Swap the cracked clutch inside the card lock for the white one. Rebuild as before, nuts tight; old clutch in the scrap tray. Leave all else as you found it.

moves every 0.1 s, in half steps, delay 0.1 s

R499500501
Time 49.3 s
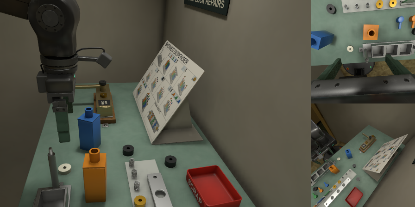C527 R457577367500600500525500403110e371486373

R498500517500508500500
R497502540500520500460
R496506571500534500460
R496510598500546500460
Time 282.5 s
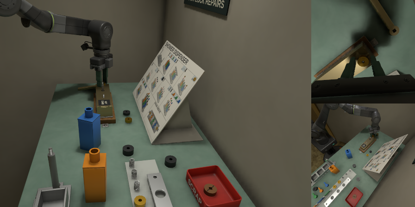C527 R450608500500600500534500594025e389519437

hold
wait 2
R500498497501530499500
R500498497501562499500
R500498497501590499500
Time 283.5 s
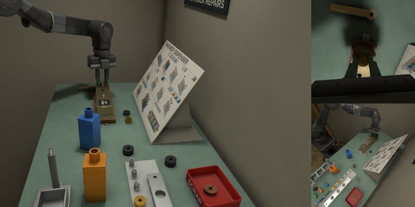C527 R450608500500600500592500540025e389519437

R500498497500618500500
R500498497499618499500
R500498497499618499500
R499498499500616500500
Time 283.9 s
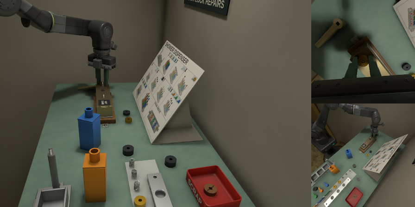C527 R450608500500600500590501456025e389519437

R499498499500616500500
R497498497499618499500
R498498496500618500500
R500498497500618500500
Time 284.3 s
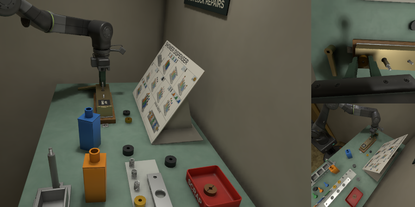C527 R450608500500600501526501403025e389519436

R500498497499618501500
R499498499499616501500
R499498499500612500500
R499498499500586500500
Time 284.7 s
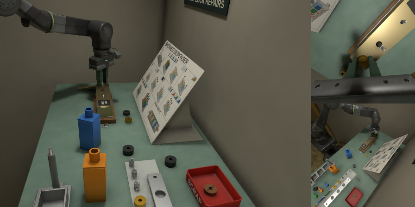C527 R450608500500600501444500417025e389519437

R499498499500556500500
R499498499500542500500
R499498499500540500500
R499498499500540500500
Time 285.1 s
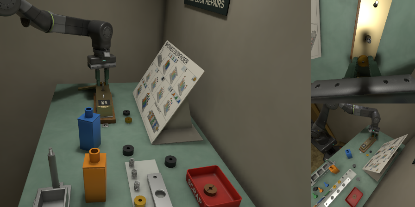C527 R450608500500600501412500453025e389519437

R499498499500540500500
R499498499500540500500
R499498499500542500500
R500498497500542500500
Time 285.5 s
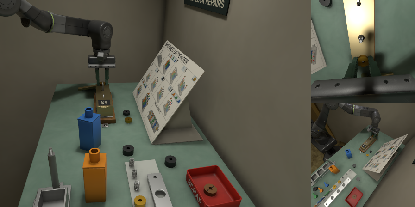C527 R450608500500600500402500478025e389519437

R500498497500540500500
R500498497500526500500
hold
hold
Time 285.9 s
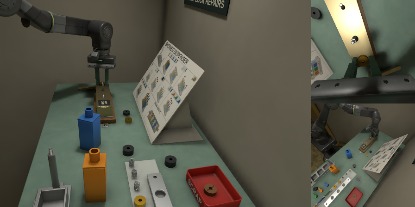C527 R450608500500600500400500502027e389519437

R500498497500504500514
hold
hold
hold
hold
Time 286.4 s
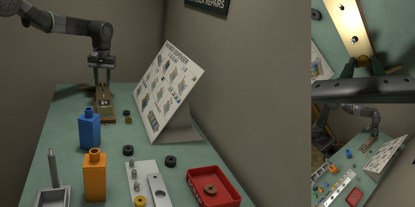C527 R450608500500600500400500504041e389519437

R497498497
hold
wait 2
R500476497501498499500
R502452491501490499500
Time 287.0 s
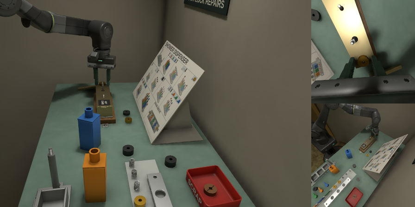C527 R450608500500600500400500504041e389519437

R517442472500460500500
R533448451500426500500
R543464439500404500500
R546476434500396500500
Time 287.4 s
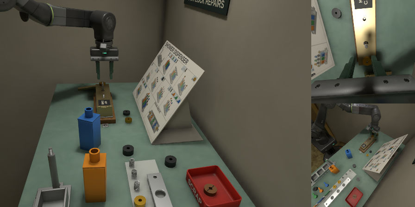C527 R455597493500600500406501467041e389515432

R547490432500392500500
R547498432500392500500
R547508432500392500500
R547514432500390500500
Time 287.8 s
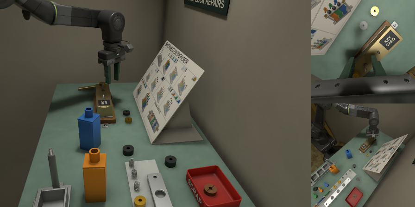C527 R467596477500600501466501406041e395512424

R548524431500390500500
R547532432500392500500
R547544432499392499500
R546552434500394497500
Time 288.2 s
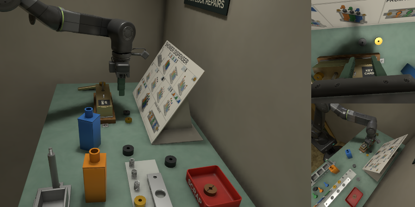C527 R477603463500600500543500410041e402514419

R538556443500408500500
R529550456500430500500
R514530475500460500500
R504508490
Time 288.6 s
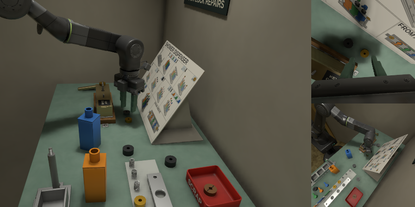C527 R484613454500600500581501442041e407517417

hold
R499498499
R499502499
R499518499
R499536499500502500500
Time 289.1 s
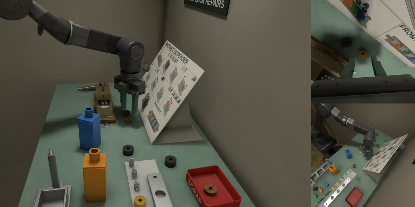C527 R484614454500600500583500444041e408517417

R500542500
R499538499
R497532497
R499522499501500499460
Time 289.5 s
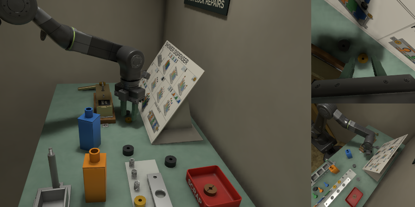C527 R484623454499600500582501443041e411521419

R499510499
R499502499
hold
hold
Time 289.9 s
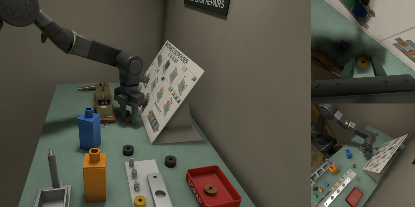C527 R484625454500600501582500443033e411521419

hold
hold
hold
R493476502500484500500
R488452505500464500500
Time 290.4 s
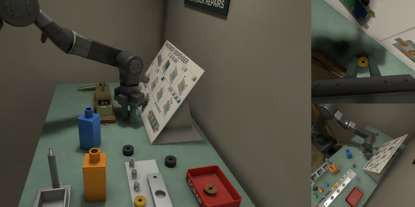C527 R484625454500600501582500443025e411521419

R477432511500436500500
R467426516500412500500
R463426521500398500500
R464432519500394500500
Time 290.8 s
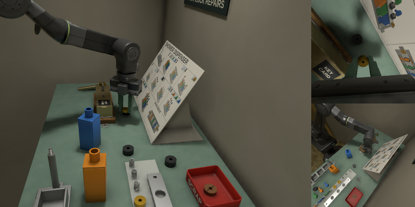C527 R480613457500600500599500484025e405515418

R464442519500394500500
R464448519500394500500
R463456521500394500500
R463466521500396500500
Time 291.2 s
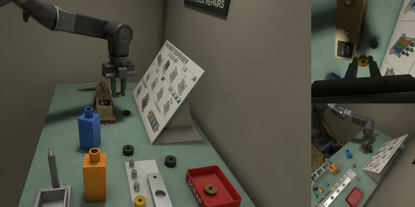C527 R472600461500600500582500558025e398509417

R463476521500396500500
R463486521501394501500
R463500518501394501500
R464514519500396500500
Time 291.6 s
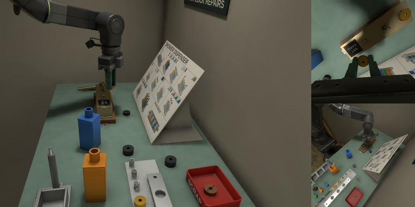C527 R464595466500600500518500598025e392506417

R467532516501404499500
R471542514501418501500
R483530507501452501500
R493510502500482500500
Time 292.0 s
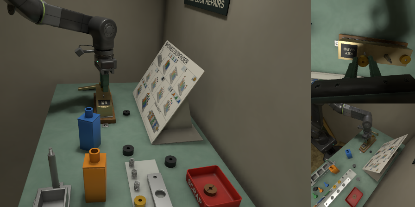C527 R457601470500600500450500587025e390506419

hold
hold
R500504497
R500512497
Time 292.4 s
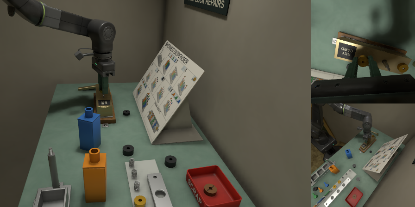C527 R457603471500600500444500583025e390506420

R499518499
R499520499
R499512499
hold
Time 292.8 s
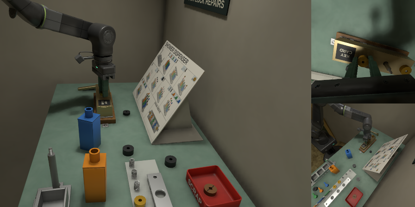C527 R457607471500600500444500583025e390508421

hold
R499500499501530499500
R499500499501564499500
R499500499500592500500
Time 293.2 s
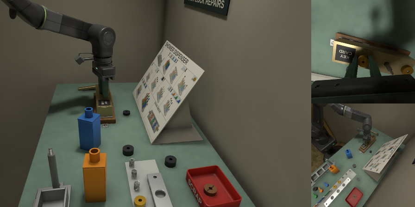C527 R457607471500600500451500587025e390508421

R499500499500608500500
R499500499500616500500
R499500499500620500500
R499500499500620500500
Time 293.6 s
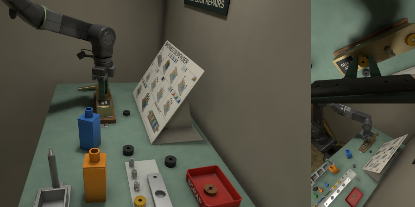C527 R457607471500600500523500597025e391508421

R499500499500620500500
R499500499500620500500
R499500499500618500500
R499500499500618500500
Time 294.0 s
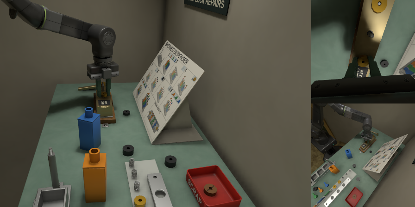C527 R457607471500600500594500534025e391508421

R499500499500620500500
R499500499500620500500
R499500499500620500500
R499500499500620500500
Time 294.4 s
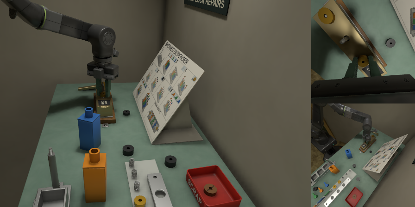C527 R457607471500600501591500460025e391508421

R499500499500618500500
R499500499500618500500
R499500499500620500500
R499500499500620500500
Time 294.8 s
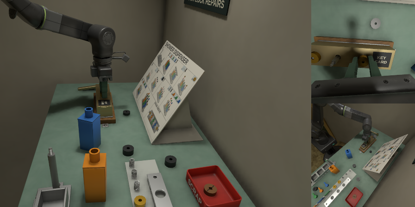C527 R457607471500600500517500401025e390508421

R499500499500620500500
R499500499500620500500
R499500499500620500500
R499500499500618500500
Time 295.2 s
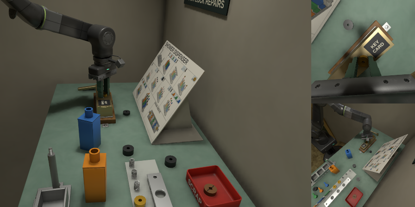C527 R457607471500600500435500424025e390508421

R499500499500618500500
R499500499500620500500
R499500499500616500500
R499500499500600500500
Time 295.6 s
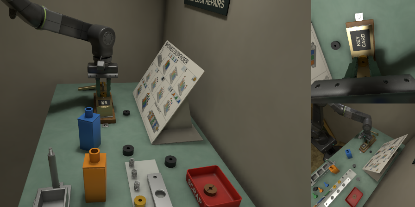C527 R457607471500600500400500490025e390508421

R499500499500580500512
R499500499500546500500
hold
R499500499500502500500
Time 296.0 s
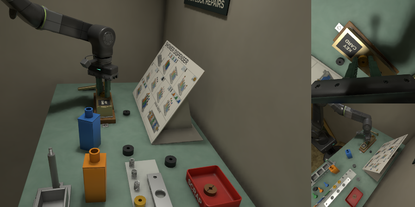C527 R457608471500600500412500547037e391508421

hold
hold
hold
R498496496500470500500
R500494497501436501500
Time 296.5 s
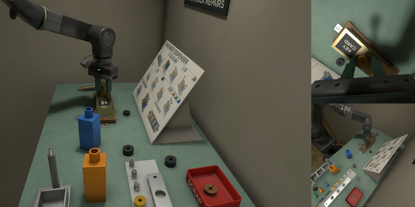C527 R457608471500600500412500547037e391508421

R500496497501406501500
R499498499501388499500
R497498497501380499500
R497496497500378500500
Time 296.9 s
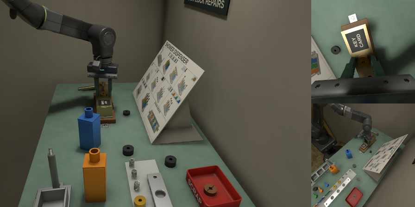C527 R457607471500600500403500475037e390507420

R500498497500378500500
R499500499500378500500
R499498499500378500500
R499498499500376500500
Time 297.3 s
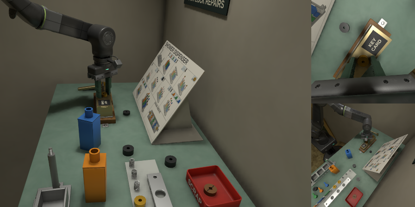C527 R457607471500600500459500409037e390507421

R500498497500376500500
R498498496500378500500
R498498496500378500500
R499498499500378500500
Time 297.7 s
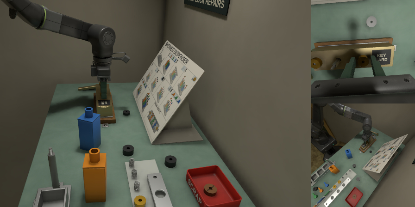C527 R457607471500600500536500407037e390507420

R499498499500378500500
R499498499500378500500
R499498499500378500500
R500498497500378500500
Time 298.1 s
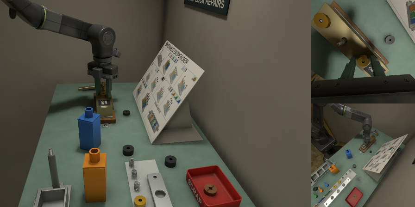C527 R457607471500600500598500481037e390508421

R500498497500378500500
R498498496500378500500
R497498497500378500500
R499498499500378500500
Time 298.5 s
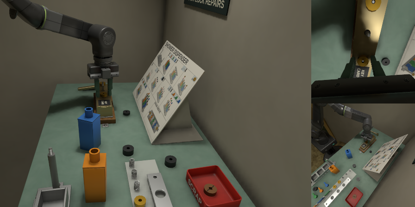C527 R457607471500600500583500556037e391508421

R499498499500378500500
R499498499501380501500
R499498499501396501500
R500498497501420499463
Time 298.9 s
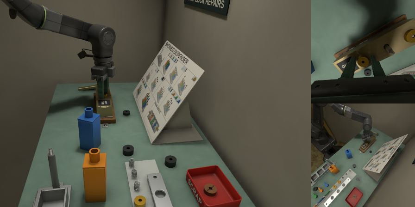C527 R457607471500600500509500600037e391508421

R500498497501454499500
R497498497
R497498497500498500500
hold
